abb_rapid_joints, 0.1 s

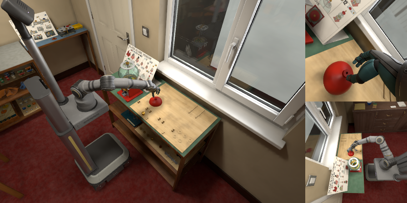R joints 69 58 49 87 -24 24 -36, 538 -239 895, -1 0 -100, 99 16 0, 36, tips 13 16 105, 20 64 105, 5 64 105. Torso joints 587. Base. Camera -182 -959 1920, 47 49 -74, 73 -69 0
MoveAbsJ [69.2,57.8,48.6,86.8,-24.1,24.4,-35.5], vmax, fine, tool0;
g_MoveTo 35.7;
Set_thumb [13.1,15.5,104.9];
Set_index [20.4,63.9,105.2];
Set_middle [5.1,63.7,105.3];
Set_torso [587.3];
Set_base [0.0,0.0,0.0];

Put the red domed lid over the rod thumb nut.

MoveAbsJ [69.3,58.6,48.7,86.5,-24.3,24.5,-36.3], vmax, fine, tool0;
Set_thumb [13.2,15.3,104.9];
Set_index [20.3,64.0,105.2];
Set_middle [5.0,63.7,105.3];
Set_base [0.0,0.1,0.0];
